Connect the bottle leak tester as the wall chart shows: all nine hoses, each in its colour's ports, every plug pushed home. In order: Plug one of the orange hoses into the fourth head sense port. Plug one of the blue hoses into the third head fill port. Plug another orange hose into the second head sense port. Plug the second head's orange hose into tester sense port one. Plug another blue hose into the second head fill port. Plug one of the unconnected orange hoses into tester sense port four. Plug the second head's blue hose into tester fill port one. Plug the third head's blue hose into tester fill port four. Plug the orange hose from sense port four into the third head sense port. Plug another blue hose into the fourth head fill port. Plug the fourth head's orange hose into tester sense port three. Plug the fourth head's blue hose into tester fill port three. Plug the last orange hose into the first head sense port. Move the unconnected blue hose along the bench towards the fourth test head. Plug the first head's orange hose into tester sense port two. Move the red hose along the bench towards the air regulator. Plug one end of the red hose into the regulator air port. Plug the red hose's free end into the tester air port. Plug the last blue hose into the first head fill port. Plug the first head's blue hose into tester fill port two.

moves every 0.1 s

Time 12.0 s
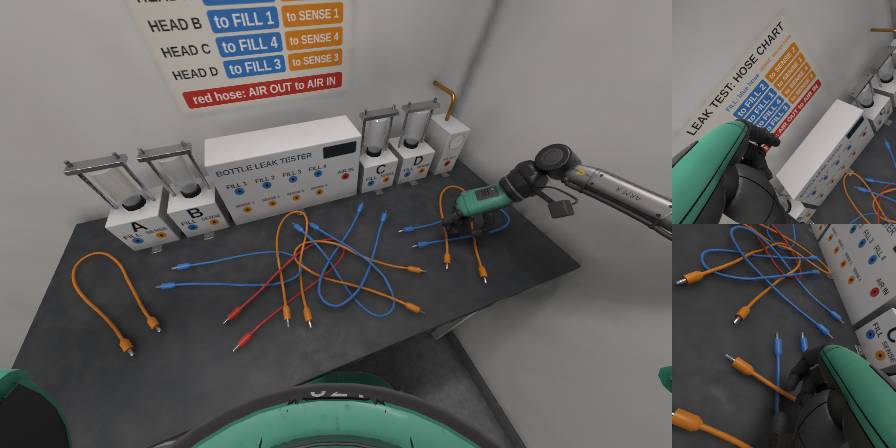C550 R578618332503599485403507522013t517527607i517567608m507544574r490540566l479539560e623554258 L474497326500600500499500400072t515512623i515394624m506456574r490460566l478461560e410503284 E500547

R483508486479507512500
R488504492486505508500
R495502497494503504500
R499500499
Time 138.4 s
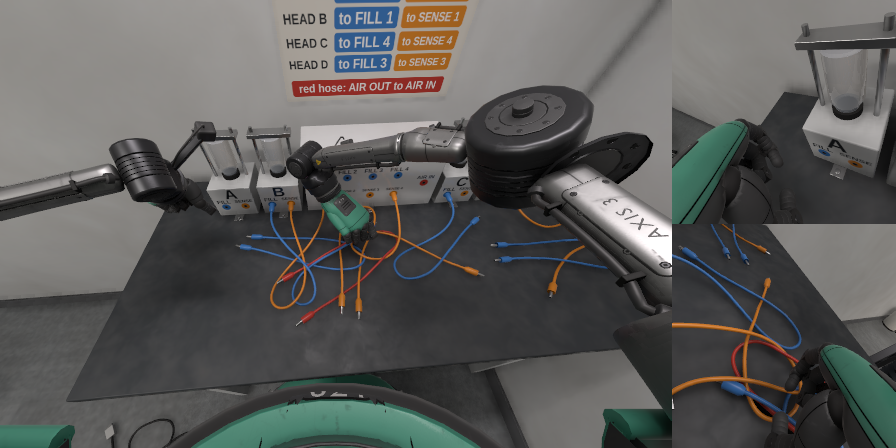C550 R516618336512598513573500432012t517528606i517566608m507543574r490540566l479539559e551538302 L430595338515597521581500442014t517473607i517433608m506456574r490460566l479461559e380539256 E500547

R509511506500503500500i500495500
R507513505500503500500i500496500
R504513503500502500500t500501500
R502512502t500502500
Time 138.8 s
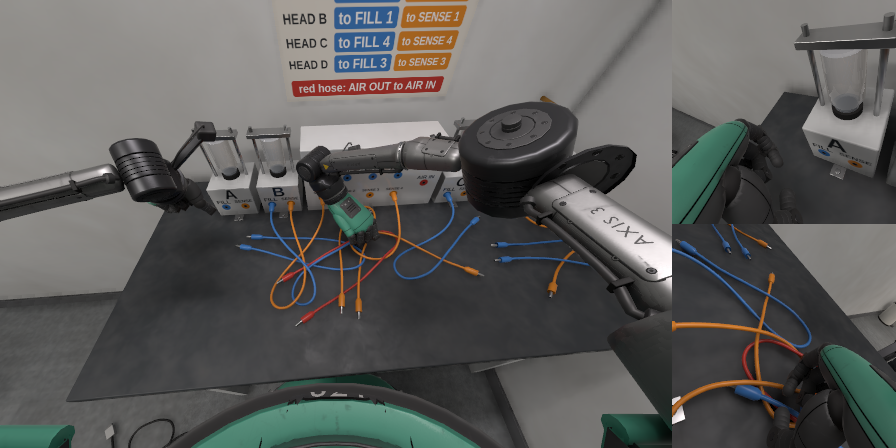C550 R519624338512599512571500429005t517532606i518560608m507543574r490540566l479539559e551542302 L430595338515597521581500442014t517473607i517433608m506456574r490460566l479461559e379539256 E500547

R501510501t500500499i500498499
R501508500t501505498i502493497m500500498r500500498l500501498
R501505500t501500500i500499500m499500500r500500501l501500500
Rt501504499i501496499m500500499r500500499l501500499
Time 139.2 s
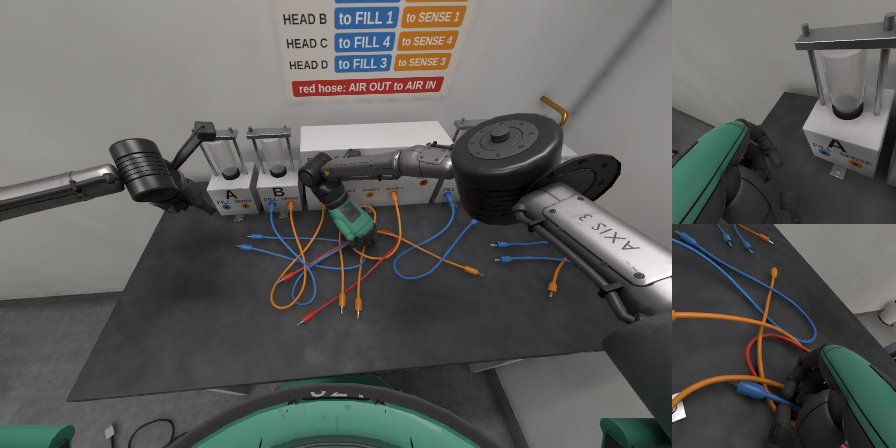C550 R519627338513598512571500429000t518535605i519556606m507543573r490540565l478539558e550544302 L430595338515597521581500442014t517473607i517433608m506456574r490460566l479461559e380539256 E500547

Rt500499502i499504502m500500501r500500501l500500501
Rt499500501i499499501m500500501l500500501
Rt499503501i500496501
Rt500504500
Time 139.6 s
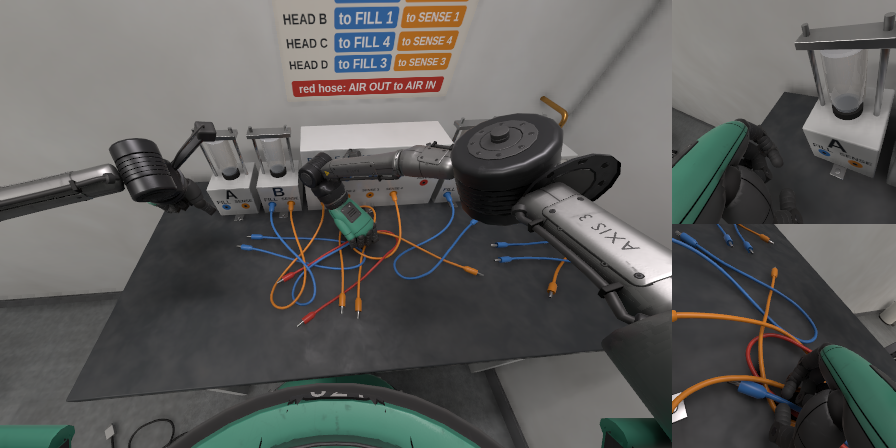C550 R519627338513598512571500429000t518536606i519556608m506543574r490540566l479539560e550544302 L430595338515597521581500442014t517473607i517433608m506456574r490460566l479461559e379539256 E500547

Rt500504500i501495499
Rt500504500i501494499
Rt500500499i500499499
Rt501510494i502490494m500500499r500500499l500500499
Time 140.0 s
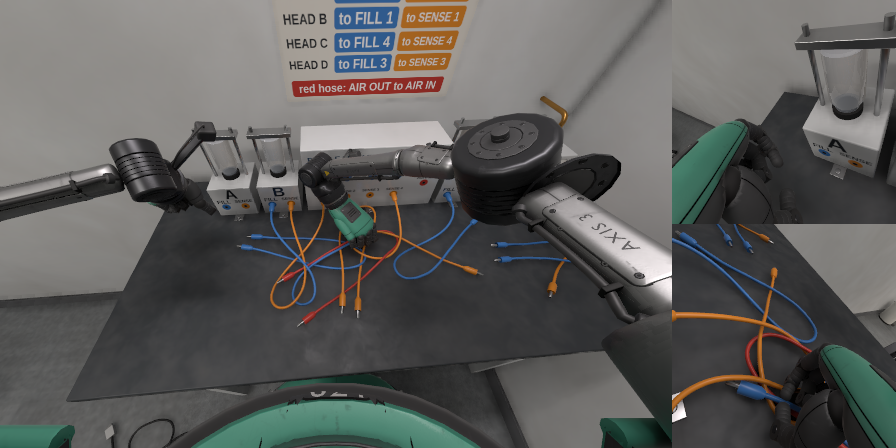C550 R519627338512598512571500429000t517537607i519554609m506543574r490540566l479539560e550544302 L430595338515597521581500442014t517473607i517433608m506456574r490460566l479461559e379539256 E500547

Rt503519488i504482487m500500497r500500497l501500497
Rt503524483i504477482
Rm500500497r500500497l501501497
Rm500500497r500500497
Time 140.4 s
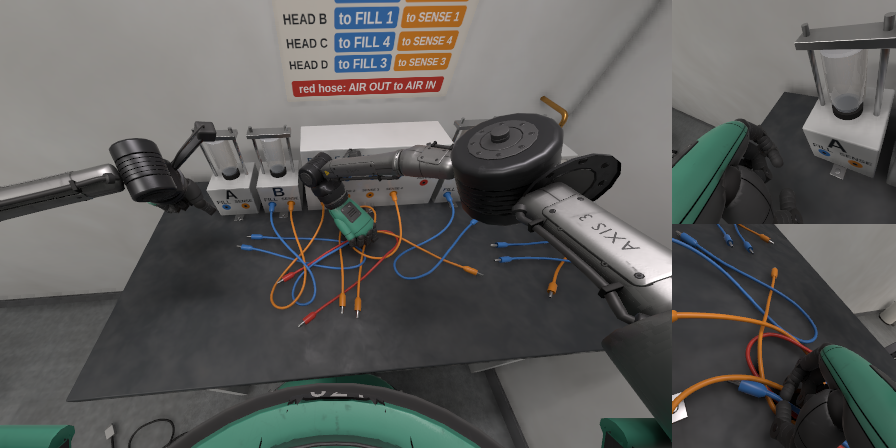C550 R519627338512598512571500429000t518539606i519552608m506543571r490540563l479539556e550544302 L430595338515597521581500442014t517473607i517433608m506456574r490460566l479461559e379539256 E500547

Rm500500497r500500497l500500498
Rm500500497r500500497l500500498
Rm500500497l500500498
Ri505479483m500500497r500501497l500501498
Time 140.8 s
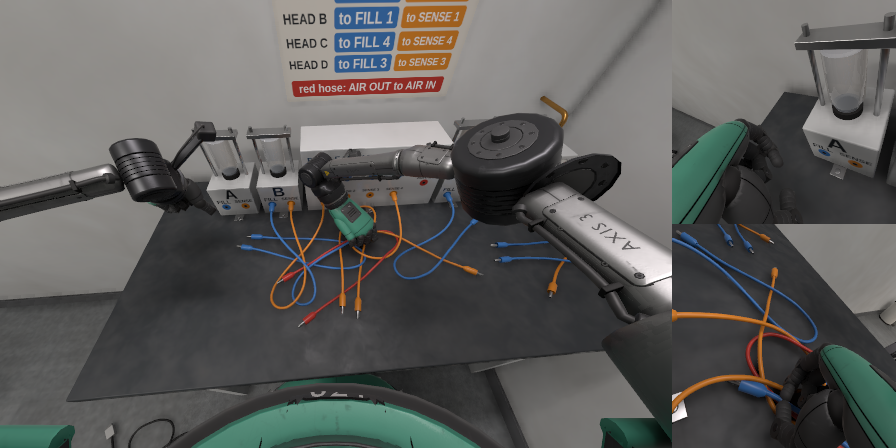C550 R519627338512598512571500429000t518539606i519552608m506543567r490540559l479540554e550544302 L430595338515597521581500442014t517473607i517433608m506456574r490460566l479461559e379539256 E500547

Rm500500497l500501498
Rm500501498
Rm500501498r500501499l500501499
Rm500501499l500501499
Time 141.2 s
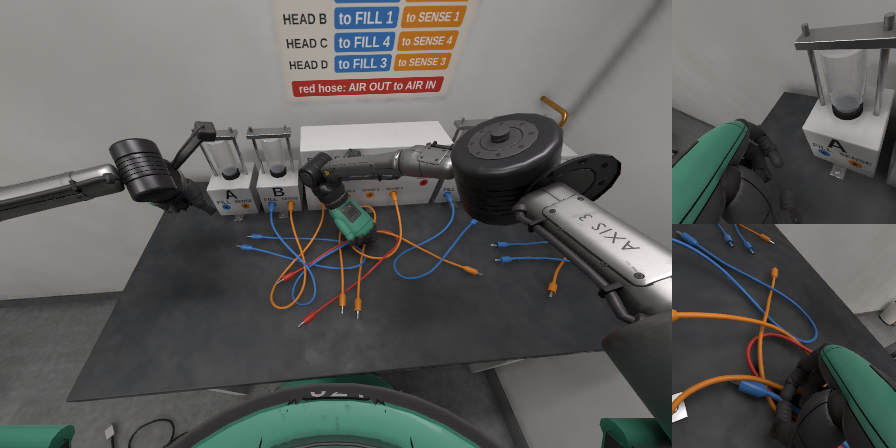C550 R519627338512598512571500429000t518539606i519552608m506544563r490541557l478541552e550544302 L430595338515597521581500442014t517473607i517433608m506456574r490460566l479461559e379539256 E500547

Rm500501499r500501499
Rr499501499
Rt503521485i504481485m500500501r499501500
Rt501512492i502491493m500500502r500499502l501499503
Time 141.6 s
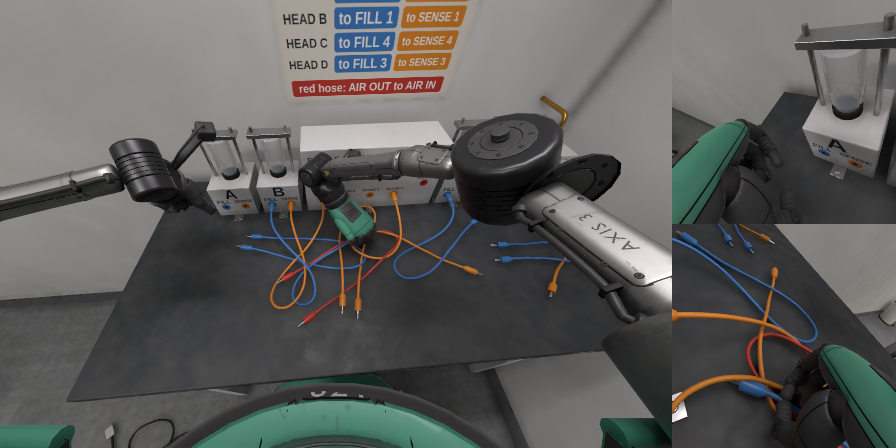C550 R519627338512598512571500429000t518539606i519553608m506545563r490542556l478542551e550544302 L430595338515597521581500442014t517473607i517433608m506456574r490460566l479461559e379539256 E500547

Rt500500498i500502498m500499506r500499505l501498507
Rt500496500i499507500m500498509r500498508l500498505
Rt499495501i498507501m500499508
R500499500m500499504r500500504l500500502
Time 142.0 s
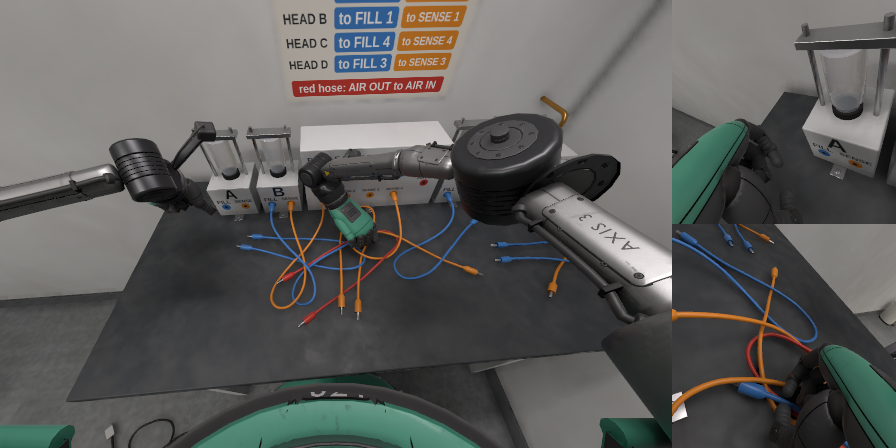C550 R519627338512598512571500429000t518535606i519558607m506543572r490540564l478539557e550544302 L430595338515597521581500442014t517473607i517433608m506456574r490460566l479461559e379539256 E500547

Ri499504501m500500502
hold
R500501500t500501500l501500501
R500502500
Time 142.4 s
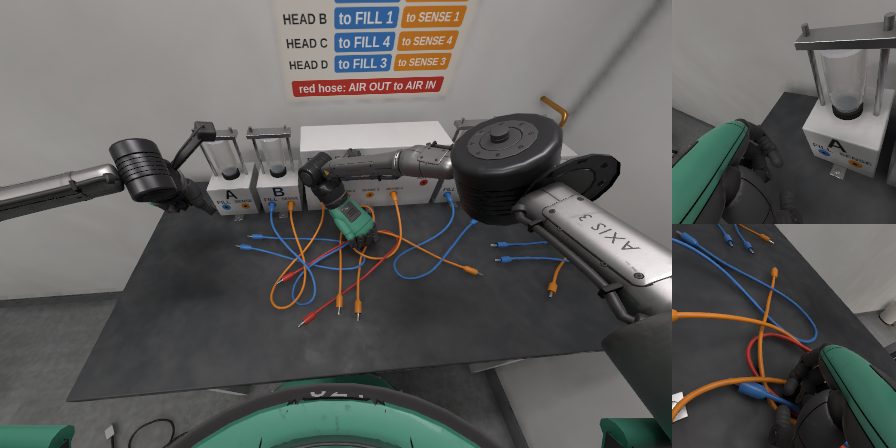C550 R519627338512598512571500429003t517534607i518561608m506543574r490540566l479540559e550544302 L430595338515597521581500442014t517473607i517433608m506456574r490460566l479461559e379539256 E500547

R500503500i500500501
R500503499
Ri500499500
R501502500
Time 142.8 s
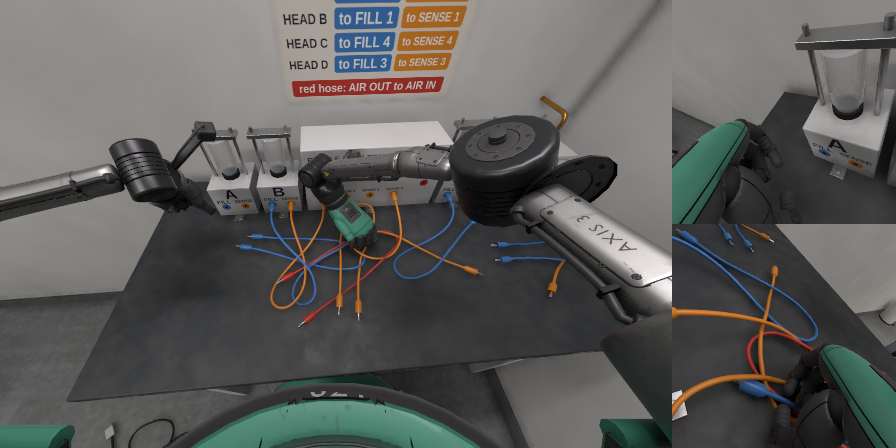C550 R519628338512598512571500429002t517535606i518561608m506543574r490540566l479540559e550544302 L430595338515597521581500442014t517473607i517433608m506456574r490460566l479461559e380539256 E500547

R501502500t500501500i500497500
Rt500503500i500495500
Ri501495500
Ri501494499
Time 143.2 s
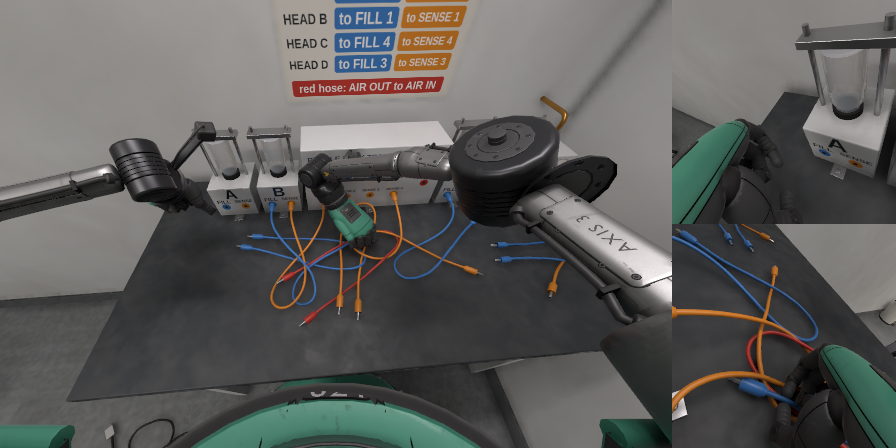C550 R519628338512598512571500429000t518536606i519557608m506543574r490540566l479540559e550544302 L430595338515597521581500442014t517473607i517433608m506456574r490460566l479461559e380539256 E500547

Rt500502500i501494499
Rt500498500
Ri500499499
Rt501508496i502491494m500500499r500500499l500500499
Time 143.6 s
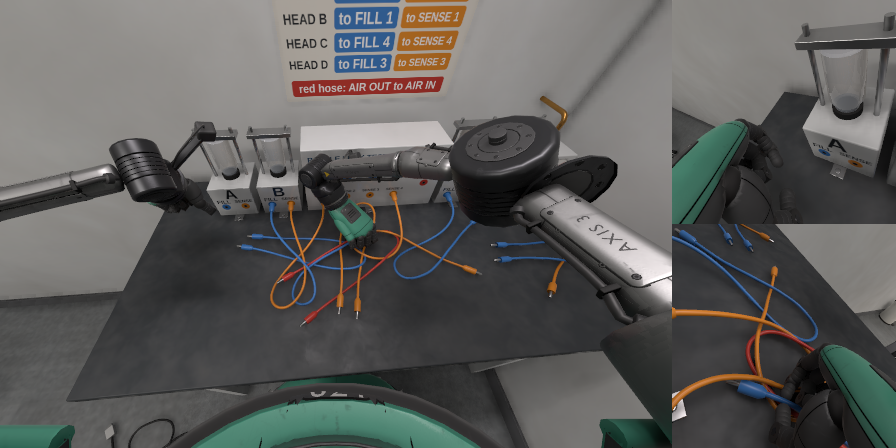C550 R519628338512598512571500429000t518535605i519554608m506543574r490540566l479540559e550544302 L430595338515597521581500442014t517473607i517433608m506456574r490460566l479461559e379539256 E500547

Rt502518490i504484488m500500497r500500497l500500497
Rt503523485i504479483
Rt503522486m500500497r500500497l501500498
Ri505479484m500500497r500500497l501501498
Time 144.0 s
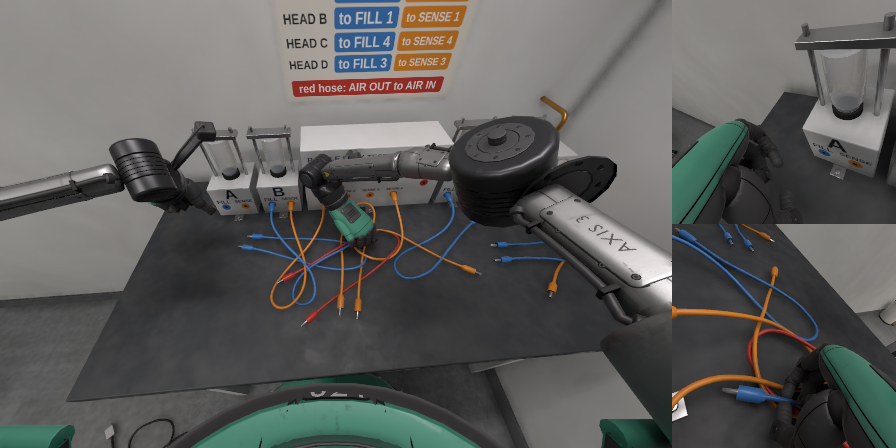C550 R519628338512598512571500429000t518538605i519553607m507543571r490540563l479540556e550544301 L430595338515597521581500442014t517473607i517433608m506456574r490460566l479461559e380539256 E500547

Rm500500497l501501498
Rm500500497r500500497l500500498
Rm500500497l500500498
R500500500m500500497r500501497l500500498
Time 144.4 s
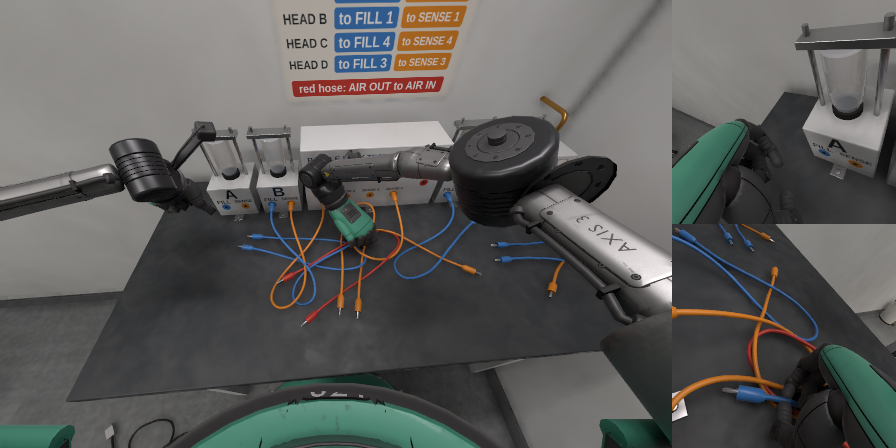C550 R519628338512598512571500429000t518538605i519553607m507543566r490540559l479540553e550544302 L430595338515597521581500442014t517473607i517433608m506456574r490460566l479461559e380539256 E500547

R499497500m500500497l500501498e502503500
R496494501t503522485m500501498r500501498e501503499
R494492503500498500500m500501498r500501498l500501499e498503499
R491491504500496500500m500501499e495504499
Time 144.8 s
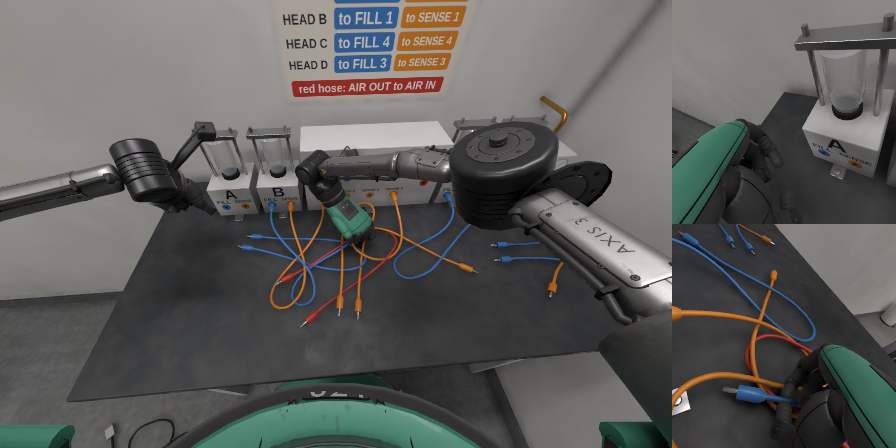C550 R517626339512599512572500431000t518538605i519553608m507544563r490542556l478542551e550546301 L430595338515597521581500442014t517473607i517433608m506456574r490460566l479461559e379539256 E500547

R489494505500496500500i505478483m500501499r500501499e492506497
R489498505500495500500r499501499e489506497
R492504504500495500500e490507497
R495508502501496500500e494509497
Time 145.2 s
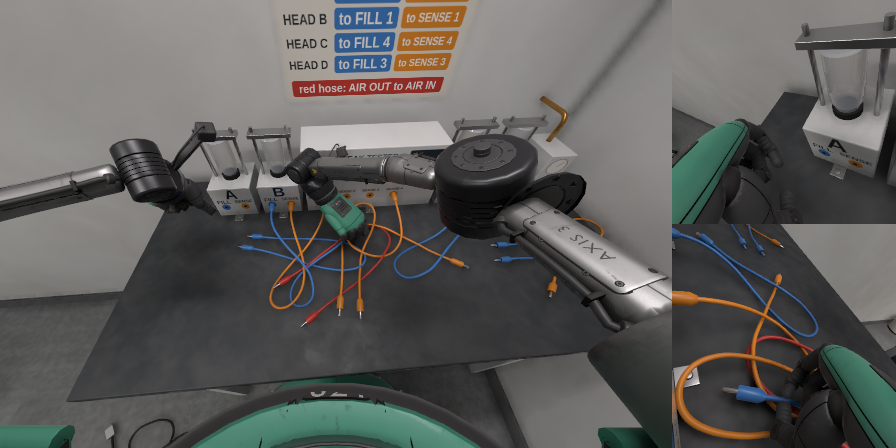C550 R513626341511599513576500435000t518538605i519553608m507545563r490542556l478542551e546548300 L430596338515597521581500442014t517473607i517433608m506456574r490460566l479461559e380539256 E500547

R499509501t503523485r500501500e497509498
R500507500500499500500t503522485e499507498
Rt502515490i503486489m500499503r500499502l500499501
R500501500t500501498i500501497m500498507r500498506l500499503
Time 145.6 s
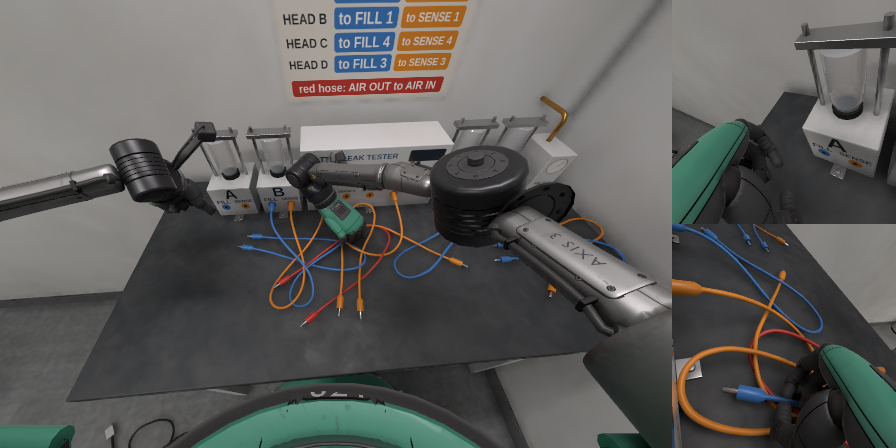C550 R513628341511599513577500437000t518538605i519553608m507545563r490543556l478541551e545551299 L430596338515597521581500442014t517473607i517433608m506456574r490460566l479461559e379539256 E500547

R500501500t499491501i498512500m500499507r500499506l501497506 L500499500
Rt499488502i498514500m500500505r500499504l501498507
Rt499487503i498512501r500500502
Rt500490502i500504500m499500504r500500502
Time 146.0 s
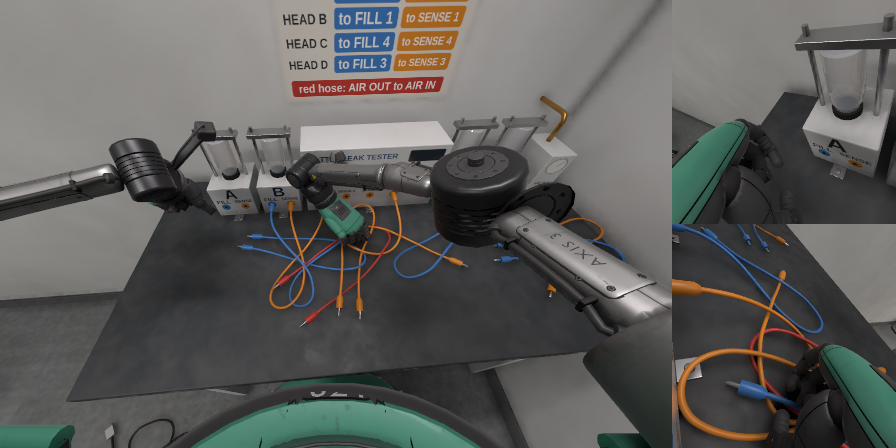C550 R513628341511599513577500437013t517528605i517568607m507544571r490541563l479539559e545551300 L430595338515597521581500442014t517473607i517433608m506456574r490460566l479461559e379539256 E500547

Rt500492502r500500502
Rt500496501i500499500r500499503
Rt500506499i501494498m500500499r500499500l500501499
R500500500t501514497i502488495m501500497r500500497l501500497
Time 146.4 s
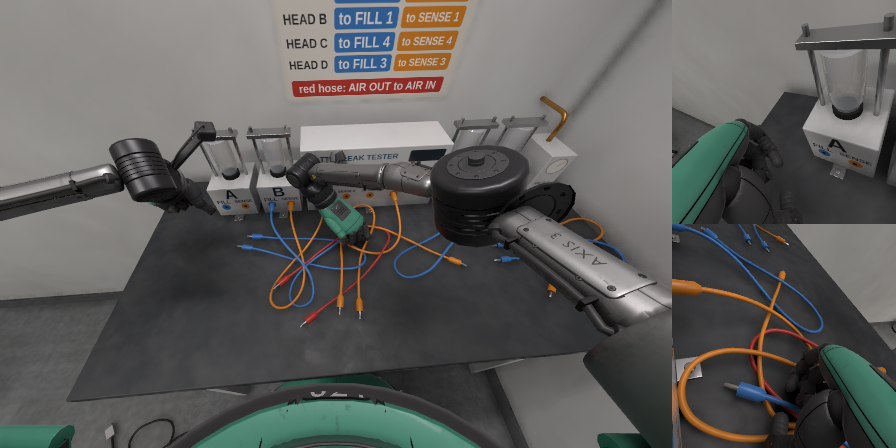C550 R513628341511599513577500437014t517526605i518566607m506543573r490540565l478539559e545551300 L430595338515597521581500442014t517473607i517433608m506456574r490460566l479461559e379539256 E500547

R500496500500498500500t502518494i503484492m501500497r500500497l501500497
R500490500501497499500t500496502i499501502m500500502r500500502l500500502e506498501
R500485502502494498500t499489504i498511505m500500502r500500502l500500502e507498501
R501484504503491498500t499487504i497514505m500500502r500500502e508497502
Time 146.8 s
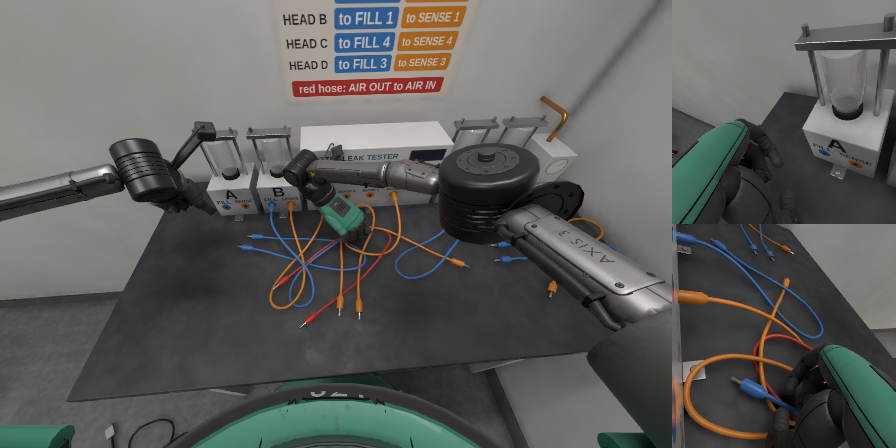C550 R513624342511598516582500442010t518529606i518564607m506543573r490540565l479539559e547551300 L430595338515597521581500442014t517473607i517433608m506456574r490460566l479461559e379539256 E500547

R500486508503491498500t500495502i499506502m500500501r500500501l500500501e505498501
R499489509502493499500t500499500e501501500
R499494506t500502500r500500501e500502500
hold
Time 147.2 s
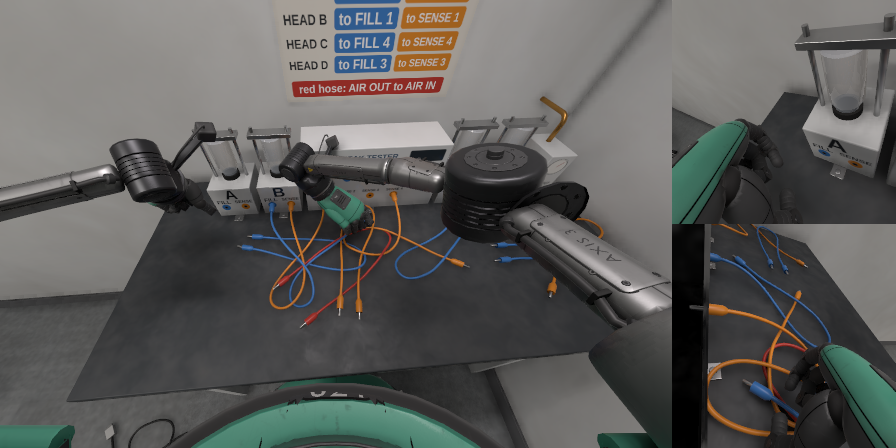C550 R513620345511598519586500449014t517527607i517568608m506543574r490540566l478539560e548550300 L430596338515597521581500442014t517473607i517433608m506456574r490460566l479461559e380538256 E500547

Rt500501500
hold
R500500499500499499500
R501499497502494499500
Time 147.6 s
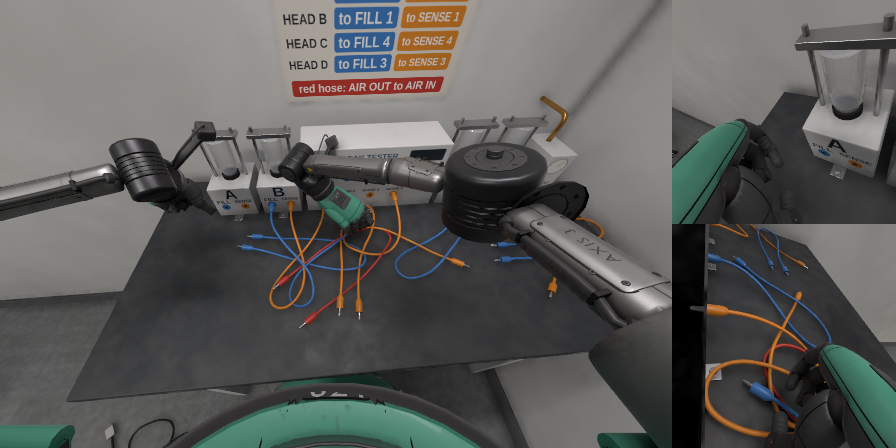C550 R513620345511597520587500451013t517527607i517568608m506543574r490540566l478539560e548550300 L430595338515597521581500442014t517473607i517433608m506456574r490460566l479461559e379539256 E500547

R503499495504489498500e514488503
R506499497506486497500e515485504
R508500499506484497500
R508501500505484498500
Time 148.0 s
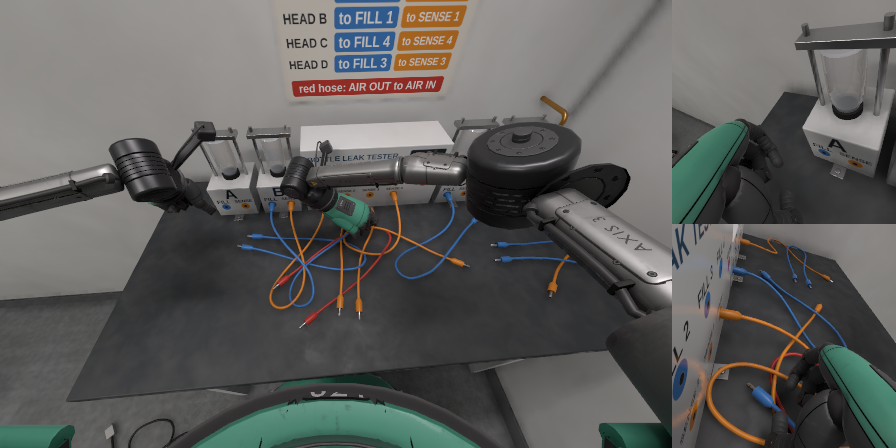C550 R515620344509595530596500471013t517527607i517568608m506543574r490540566l478539560e554546302 L430595338515597521581500442014t517473607i517433608m506456574r490460566l479461559e379539256 E500547

R509502502505484498500
R509502504506485498500
R509503505505488499500
R506506508503493500500
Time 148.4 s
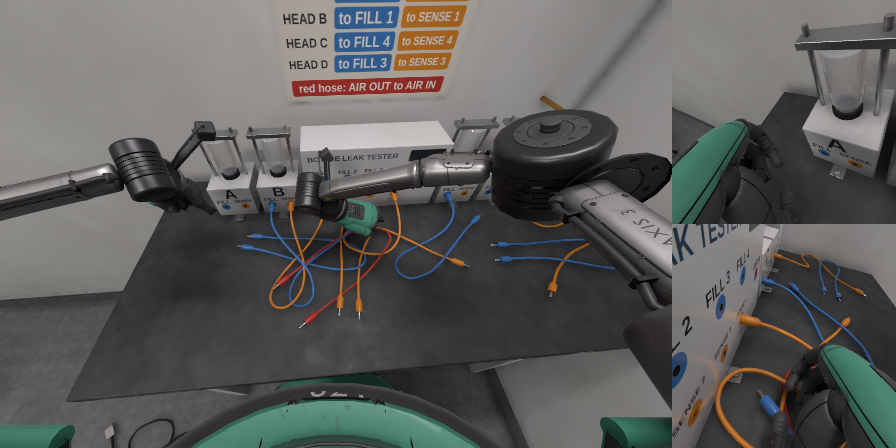C550 R518621346505592538599500489013t517527607i517568608m506543574r490540566l478539560e561543302 L430595338515597521581500442014t517473607i517433608m506456574r490460566l479461559e379539256 E500547

R503511510t500501500i500498500
R501514508t500503498i501496498r500500499l501500499
R500513505t500501500i500498500r500501500l501500500
R500512502t500503499i500496499m500500499r500500499l500500499
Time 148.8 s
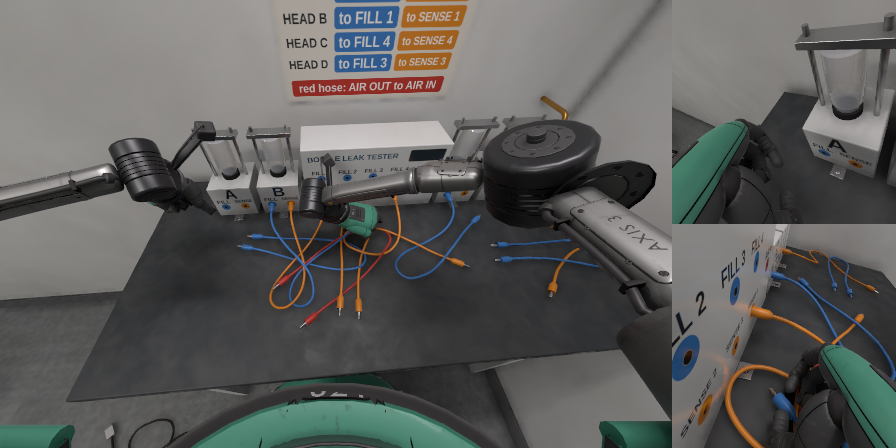C550 R519626349504592539600500491010t517529606i517565608m506543574r490540566l479539559e560545302 L430595338515597521581500442014t517473607i517433608m506456574r490460566l479461559e380539256 E500547

R501510501t500499501i500500501m500500501r500500501l500500501
Rm500500501
Ri500502501
R500504501t500504500i500496501
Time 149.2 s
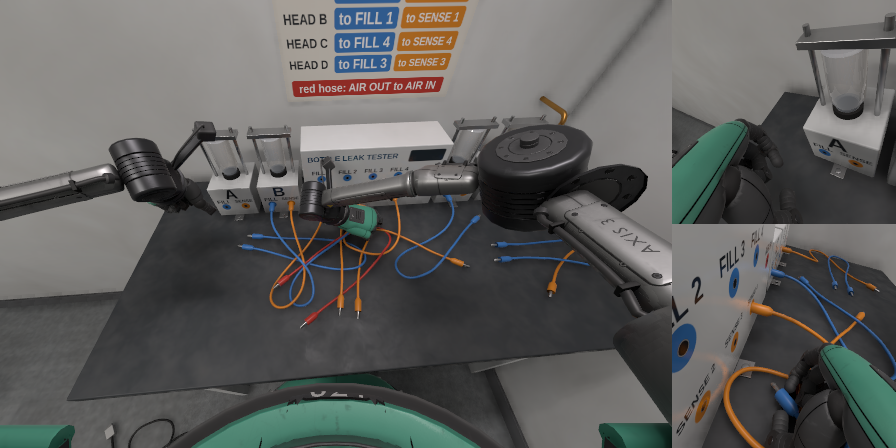C550 R519628350504592539600499491011t517528607i518565608m506543574r490540566l479539560e559547302 L430595338515597521581500442014t517473607i517433608m506456574r490460566l479461559e380539257 E500547

Rt500505500l500500499
Ri501495500
Rt500502498i501496498m500500499r500500499
Rt501511494i502487493m500500497r500500497l501500498
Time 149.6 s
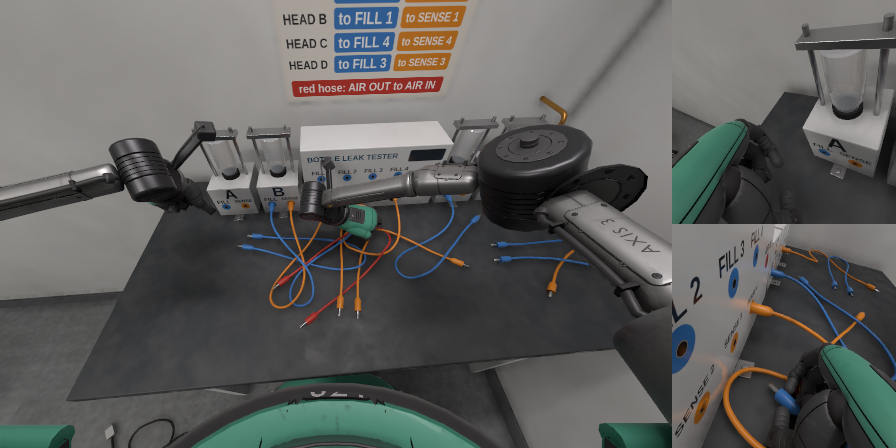C550 R519628350505592539600499491006t518532606i518563608m506543574r490540566l478539559e559547302 L430595338515597521581500442014t517473607i517433608m506456574r490460566l479461559e379539257 E500547

Rt502519489i504480488l501500497
Rt503521488i505479487m500500497r500500497
Rm500500497r500500497l501500497
Ri504480488m500500497r500500497
